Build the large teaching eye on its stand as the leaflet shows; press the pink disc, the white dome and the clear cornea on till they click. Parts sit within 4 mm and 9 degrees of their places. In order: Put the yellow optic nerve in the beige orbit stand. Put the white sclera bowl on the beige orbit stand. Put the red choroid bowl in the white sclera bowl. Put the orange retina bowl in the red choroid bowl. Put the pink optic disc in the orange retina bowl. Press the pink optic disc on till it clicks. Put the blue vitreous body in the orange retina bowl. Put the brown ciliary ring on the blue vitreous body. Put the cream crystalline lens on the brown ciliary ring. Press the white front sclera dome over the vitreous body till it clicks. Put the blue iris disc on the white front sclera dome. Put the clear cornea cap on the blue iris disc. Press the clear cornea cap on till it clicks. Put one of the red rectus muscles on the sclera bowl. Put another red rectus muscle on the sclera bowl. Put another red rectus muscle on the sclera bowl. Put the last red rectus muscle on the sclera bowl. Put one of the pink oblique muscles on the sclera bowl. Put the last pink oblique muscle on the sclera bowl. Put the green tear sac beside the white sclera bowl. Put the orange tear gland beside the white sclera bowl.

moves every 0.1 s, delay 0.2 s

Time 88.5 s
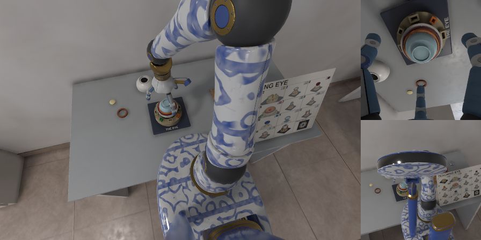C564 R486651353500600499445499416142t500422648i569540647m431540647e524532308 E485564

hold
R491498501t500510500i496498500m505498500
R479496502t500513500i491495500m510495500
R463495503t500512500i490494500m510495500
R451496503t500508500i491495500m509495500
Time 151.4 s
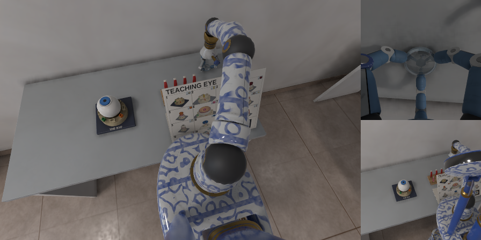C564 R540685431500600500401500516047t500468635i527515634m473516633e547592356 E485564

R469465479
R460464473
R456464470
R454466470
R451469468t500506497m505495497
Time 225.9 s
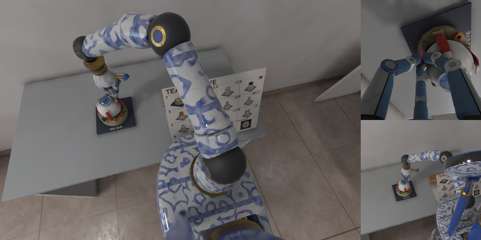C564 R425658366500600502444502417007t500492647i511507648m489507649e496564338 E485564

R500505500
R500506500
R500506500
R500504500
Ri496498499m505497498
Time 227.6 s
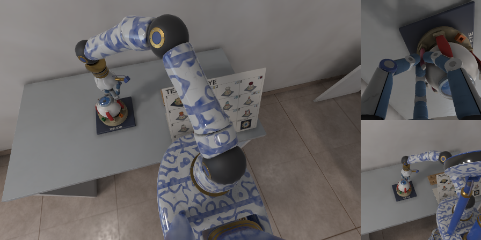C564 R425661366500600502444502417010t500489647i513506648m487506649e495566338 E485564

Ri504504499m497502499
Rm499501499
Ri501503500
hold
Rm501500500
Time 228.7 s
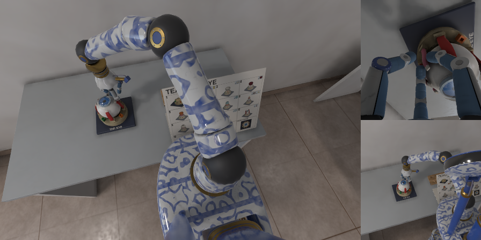C564 R426661366500600502444502417020t500482647i516510646m485509647e495566339 E485564

R507480511i499498501
R512473514500502500500i499498500
R525474517500513501500
R539481518501526501500
R551493519501535501500
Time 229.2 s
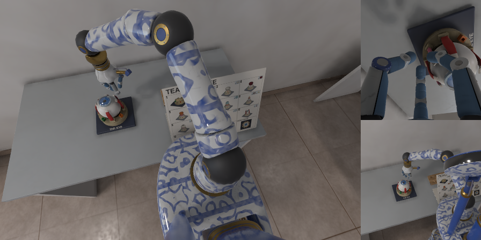C564 R429654371500600502443502418020t500482647i516510647m485509647e499563338 E485564

R556503520501539502500
R557508520500541502500
R558509519500541502500
R558509516501541502500
R559509512501540502500
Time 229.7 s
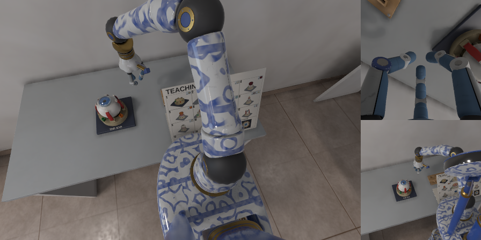C564 R454651380499600504407500464020t500482647i515509646m485509647e513552335 E485564

R559509508500540502500
R559509504500540502500e522489491
R559509500500540502500
R560509496500540502500
R560509493500540502500
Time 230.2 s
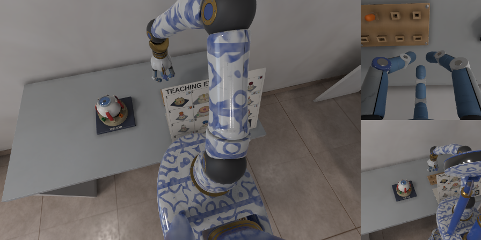C564 R484656386498600506407496536020t500482647i515509646m485509647e525546330 E485564

R560511492500540503500
R557516492500538503500
R550520492500534502500
R534521494500523501500
R518519497500512500500
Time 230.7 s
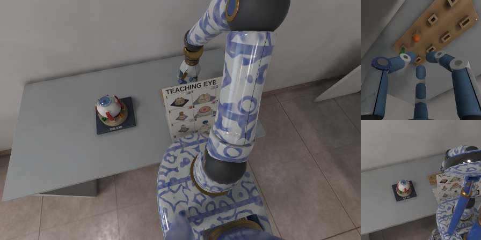C564 R515662383497600508454492589020t500482647i515509646m485509647e534541324 E485564

R506512499500504500500
hold
R500500500
hold
R500501500t500498499i502501500m498501499
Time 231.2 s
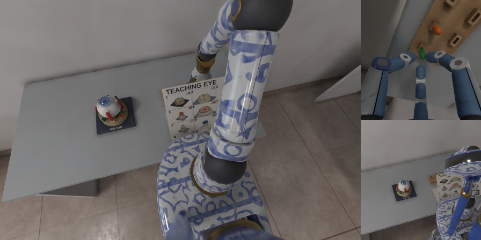C564 R525670381497600508476492597020t500482647i515509646m485509647e537543327 E485564

R499505500t500496499i504502500m496502499
R499511500t500496500
R500514500500500499500
R500513500i501500500
R500508500
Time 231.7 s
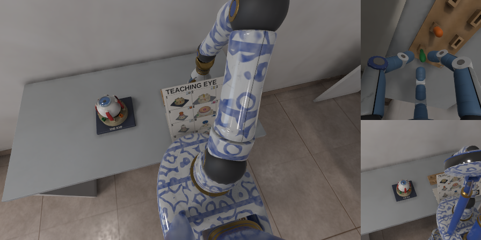C564 R525673381497600508475492597027t500478646i519511646m482510646e536545329 E485564

R500503500
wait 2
Rt500502501i498499501m502499501
hold
Rt500503500
Rt500503500i498499500m502499500
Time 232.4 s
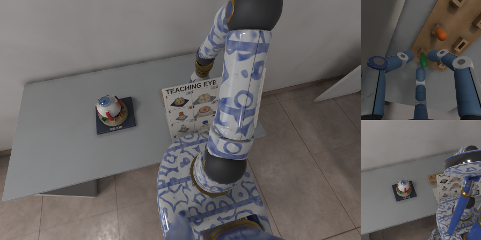C564 R525676381498600508475492597028t500478647i519511647m481511646e535547331 E485564

Ri498499500m502499500
Rt500503500m502499500
Rt500503500i498499500m502499500
Ri498499500m502499500
Rt500503500i498499500m502499500
Rt500503500i498499500m502499500
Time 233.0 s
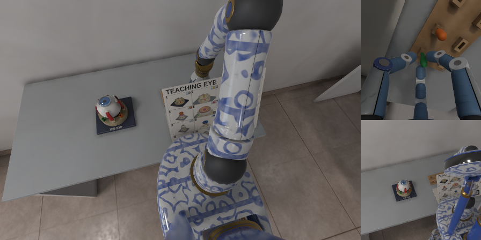C564 R525676381498600508475492597019t500484647i516509647m484509647e535547331 E485564

Rt500504499i498499500m502499500
Rt500504499i498499500m502499500
R500499500i498499500m502499500
R500496500m502499500
R500491500i498499500
R500488500m503500500
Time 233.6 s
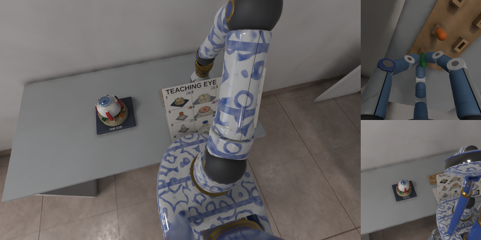C564 R525676381498600508475492597012t500489647i513508648m487507647e535546331 E485564

R499486500
R495479501500501500500
R487471502500503500500
R469469499500506500500
R451471495500508500500
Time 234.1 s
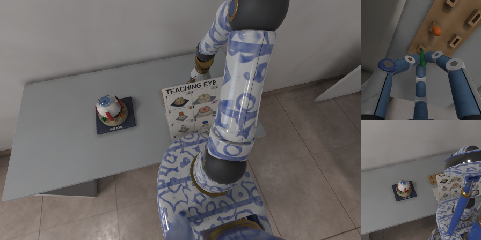C564 R524669382498600508476492597011t500490647i513507648m487507648e535543326 E485564

R442473491500510500500
R440474487500510500500
R440477482500510500500
R441481476500511500500
R442485471500511500500
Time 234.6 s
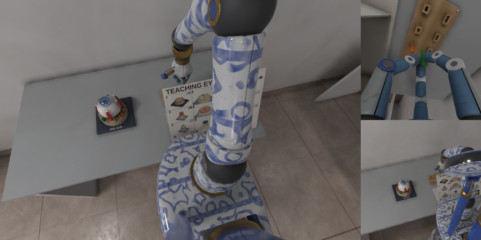C564 R500654378500600509490491599011t500490647i514507648m488507648e523537317 E485564

R444488467499511500500
R445491463499510500500
R447493460500510501500
R448494458500510501500e483501489
R449495458500511500500
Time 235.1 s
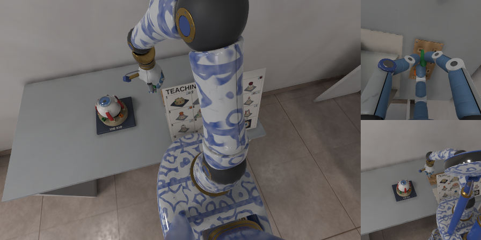C564 R470646363502600508509492599011t500490647i514507648m488507648e511535309 E485564

R449497458500511500500
R448498457500510500500
R448499458500510500500
R446501460500510501500
R444504465500510501500
